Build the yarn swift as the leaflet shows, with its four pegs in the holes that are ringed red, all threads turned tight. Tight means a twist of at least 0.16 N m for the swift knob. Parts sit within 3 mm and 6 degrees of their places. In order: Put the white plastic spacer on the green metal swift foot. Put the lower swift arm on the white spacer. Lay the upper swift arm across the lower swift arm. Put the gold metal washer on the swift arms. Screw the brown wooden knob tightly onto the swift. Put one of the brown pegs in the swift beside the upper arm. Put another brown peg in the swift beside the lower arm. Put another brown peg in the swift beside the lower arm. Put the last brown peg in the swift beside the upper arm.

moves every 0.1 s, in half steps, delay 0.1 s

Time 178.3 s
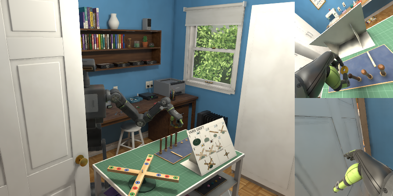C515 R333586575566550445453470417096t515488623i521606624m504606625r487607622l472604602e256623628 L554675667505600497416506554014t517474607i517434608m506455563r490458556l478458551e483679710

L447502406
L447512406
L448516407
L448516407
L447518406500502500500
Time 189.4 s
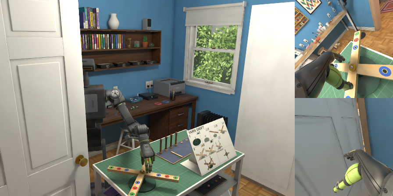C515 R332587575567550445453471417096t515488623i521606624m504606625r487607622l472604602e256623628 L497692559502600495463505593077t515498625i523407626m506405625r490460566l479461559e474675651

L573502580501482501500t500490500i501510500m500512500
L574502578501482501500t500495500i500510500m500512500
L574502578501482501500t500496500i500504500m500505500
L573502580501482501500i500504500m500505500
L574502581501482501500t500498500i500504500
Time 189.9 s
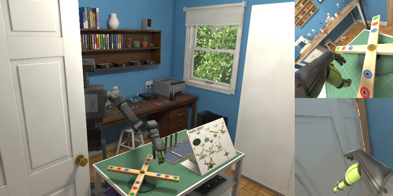C515 R333586575566550445453471417096t515488623i521606624m504606625r487607622l472604602e256623628 L519692582501600496447504584054t515488625i524418626m506419626r490460566l479461559e483678670

L574502581503482500500t500497500
L573502580501482499500t500497499m500503499
L572502581500482500500t501485498i499507499m500508498r500500498l500500498
L570502583501482501500t500499500i500501500m499500500r500500501l501500500
L567502586501482501500m500498501r500500501l500500501
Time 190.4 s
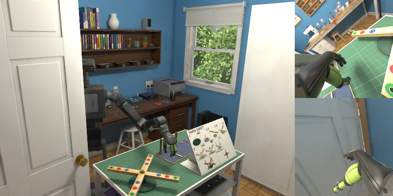C515 R333586575566550445453471417096t515488623i521606624m504606625r487607622l472604602e256623628 L539693604501600497433503574037t516478624i523425625m506426624r490460565l479461558e488677684

L565502586503482500500r500500501
L562502586503482500500
L560502590500480500500e506494537
L559502591500480500500e503496537
L555502593501482501500
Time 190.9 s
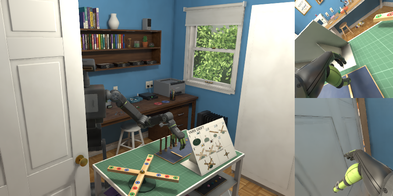C515 R333586575566550445453471417096t515488623i521606624m504606625r487607622l472604602e256623628 L556693627501600498421502561046t515484625i524423626m506423626r490460566l478461560e489676695

L553500594503482500500
L552502596501482499500
L549500596501482499500
L545500597501482501500
L545502597501482501500
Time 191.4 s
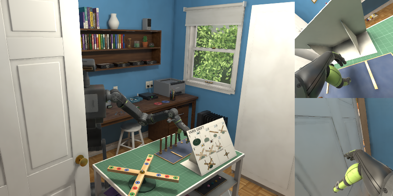C515 R333586575566550445453470417096t515488623i521606624m504606625r487607622l472604602e256623628 L569693653500600498412501548046t515484625i524423626m506423626r490460566l478461560e490674705

L543502599503482500500
L542500597503482500500
L542500597500482500500
L543502599500482500500
L543502599503482500500
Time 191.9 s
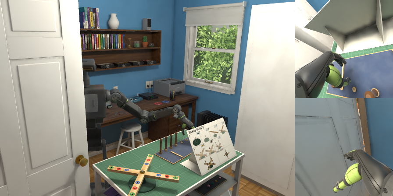C515 R333586575566550445453470417096t515488623i521606624m504606625r487607622l472604602e256623628 L581693680500600499405500532046t515484625i524423626m506423626r490460566l478461560e491671712

L542500597503482500500
L539504589503480500500
L535512579503480500500
L525528558501488499500
L515544537
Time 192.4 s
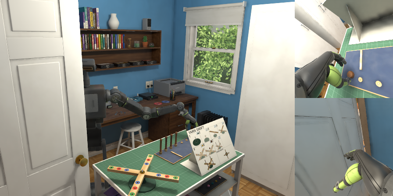C515 R333586576566550445453470417096t515488623i521606624m504606625r487607622l472604602e256623628 L591695701499600500402499517046t515484625i524423626m506423626r490460566l478461560e495665715

L506544517
L501532504
L499516499
hold
hold
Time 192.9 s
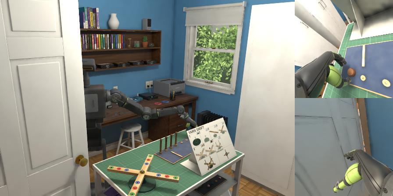C515 R333586575566550445453470417096t515488623i521606624m504606625r487607622l472604602e256623628 L592703704499600500401499517046t515484625i524423626m506422626r490460566l478461560e495665714

L497502500
hold
L499512499
L500530497
L499540496500498497500
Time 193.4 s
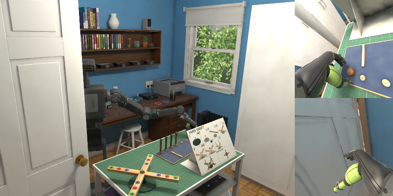C515 R333586576566550445453470417096t515488623i521606624m504606625r487607622l472604602e256623628 L592705704499600500401499517046t515484625i524423626m506422626r490460566l478461560e494666714

L499538496
L499532499
L499524501
L497516500
L499508499
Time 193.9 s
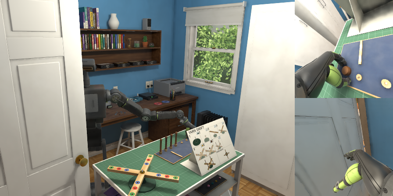C515 R333586575566550445453470417096t515488623i521606624m504606625r487607622l472604602e256623628 L592713704500600500401500516046t515484625i524423626m506422626r490460566l478461560e493668713

hold
hold
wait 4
L497498497
hold
hold
